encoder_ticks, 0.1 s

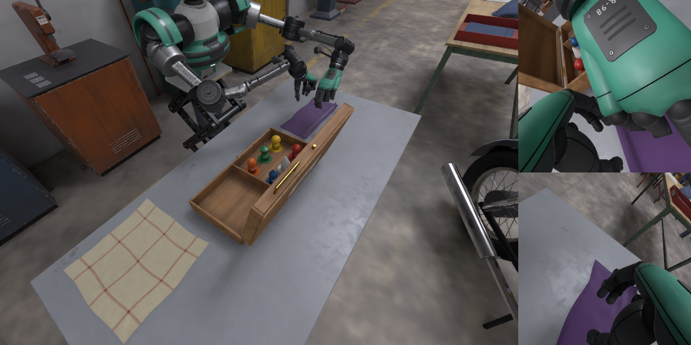R joints 67 7 -62 80 71 -72 -27, 478 141 94, 0 0 -100, 6 100 0, 42, tips 15 19 124, 24 75 126, 6 75 125, -10 41 66, -21 39 60. L joints 74 34 -61 67 99 -78 -63, 581 135 98, 0 0 -100, -3 100 0, 41, tips 15 -18 125, 24 -75 126, 6 -75 125, -10 -40 66, -21 -39 60. Torso joints 242. Base. Camera 923 -733 681, -42 51 -75, 80 59 -5
2807,2127,1343,2953,2855,1234,1741,42,15,19,124,24,75,126,6,75,125,-10,41,66,-21,39,60,2888,2434,1355,2810,3171,1157,1330,41,15,-18,125,24,-75,126,6,-75,125,-10,-40,66,-21,-39,60,242,0,0,2048

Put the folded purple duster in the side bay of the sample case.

2807,2127,1343,2954,2854,1234,1744,42,15,18,124,24,76,126,6,75,125,-10,41,66,-21,39,59,2896,2412,1354,2781,3178,1130,1285,41,15,-19,125,24,-74,126,6,-75,125,-10,-40,65,-21,-39,60,242,0,0,2048
